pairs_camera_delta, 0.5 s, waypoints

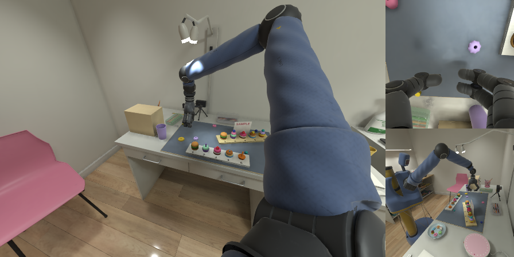R -20 -29 927, 0 86 51, -31 48 -82, 29, tips 0 -26 158, 15 25 160, -15 25 160. Base. Head -37 31. Camera 534, 0 -85 -52

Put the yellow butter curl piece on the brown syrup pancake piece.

position x=-57 y=-37 z=+130 rotation rx=+0.7 ry=+0.0 rz=+0.1 grip=+1 thumb thumb_x=+0 thumb_y=+0 thumb_z=+0 index index_x=+0 index_y=+0 index_z=+0 middle middle_x=+0 middle_y=+0 middle_z=+0 | base forward=+0 left=+0 turn_left=+0.0 | head pan=+0.2 tilt=+0.1
